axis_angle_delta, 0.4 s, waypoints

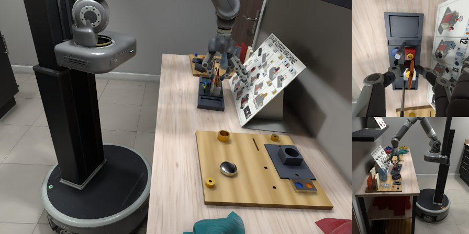R 512 243 897, 4 1 -100, 98 20 4, 23, tips 0 -25 175, 30 125 157, 0 22 179, -30 115 165. Base. Camera 642 -781 1329, -24 80 -55, 94 34 8

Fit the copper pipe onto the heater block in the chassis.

position: 0.0 0.0 2.3; gripper: 2.0; thumb: 0.0 0.1 0.1; index: 0.0 0.0 0.0; middle: 0.0 -0.2 0.0; ring: 0.0 0.7 -0.5
base: 0.0 0.0 0.0
